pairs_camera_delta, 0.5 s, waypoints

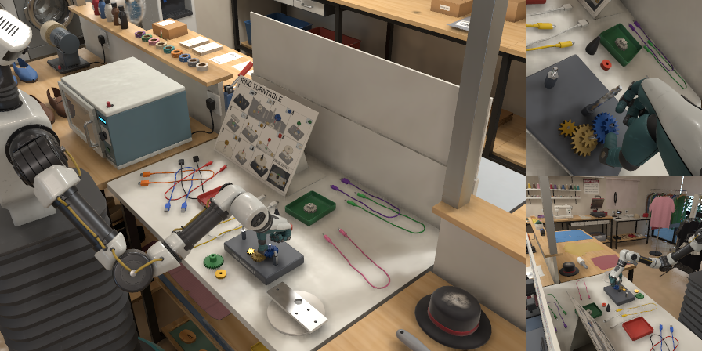R 21 198 1576, 4 83 55, 57 -47 67, 19, tips 16 23 106, 17 70 108, 6 43 74, -10 40 66, -22 39 60. Camera 1955, -5 -83 -55

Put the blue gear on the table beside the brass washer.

position x=+1 y=+11 z=+7 rotation rx=+0.0 ry=+0.1 rz=-0.1 grip=-8 thumb thumb_x=+1 thumb_y=+2 thumb_z=+0 index index_x=+1 index_y=-9 index_z=+0 middle middle_x=+0 middle_y=+0 middle_z=-1 ring ring_x=+0 ring_y=+0 ring_z=+0 little little_x=+1 little_y=+0 little_z=-1
